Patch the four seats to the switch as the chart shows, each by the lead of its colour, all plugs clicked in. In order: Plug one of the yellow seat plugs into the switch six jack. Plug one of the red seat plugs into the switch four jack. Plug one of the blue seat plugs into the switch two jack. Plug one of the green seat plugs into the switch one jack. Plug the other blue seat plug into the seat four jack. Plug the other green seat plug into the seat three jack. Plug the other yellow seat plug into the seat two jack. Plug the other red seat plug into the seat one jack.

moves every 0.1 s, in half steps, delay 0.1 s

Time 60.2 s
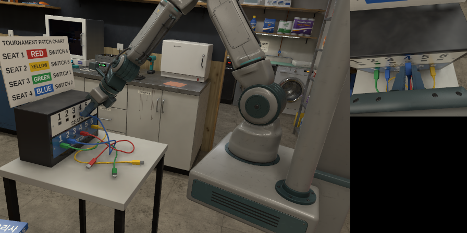C520 R430587460439577516525500597013e522473450

R484500505496498511500
R481498505492500509500
R479498506492500503500
R479498506497500500500
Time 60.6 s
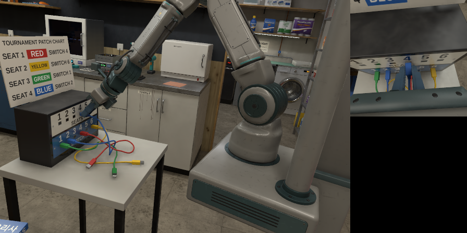C520 R430587460436575514525503597013e523474456

R479498506503500500500
R479498506506500501500
hold
hold
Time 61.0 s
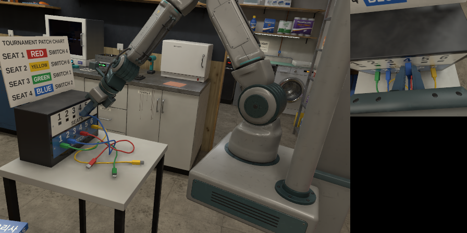C520 R429587460438577514525502597013e522473452

hold
R491498502500500503500
R498500501500500500500
R502500499
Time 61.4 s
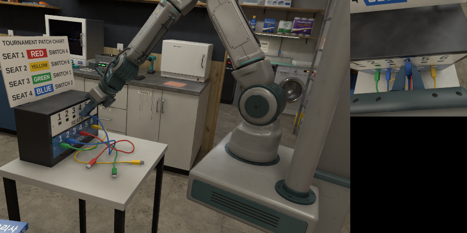C520 R429587460438578514525502597013e522473451

R502498499501498502511
R504494499
R507486499500500500500
R515476493498498497500
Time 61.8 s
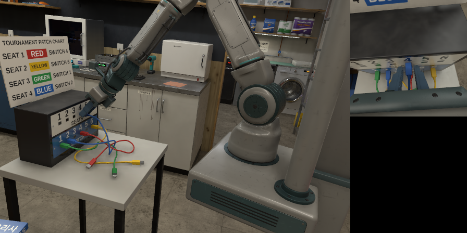C520 R430586460438577514524502597024e523473452

R526470488498492494500
R539470482499480488500
R546478475499466483500
R546492467498450478500
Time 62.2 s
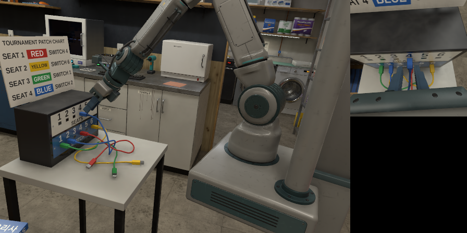C520 R434581458441580509518502598024e528468445

R545508463501438479500
R542518463502430486500
R541524461501426492500
R537528463500426497500
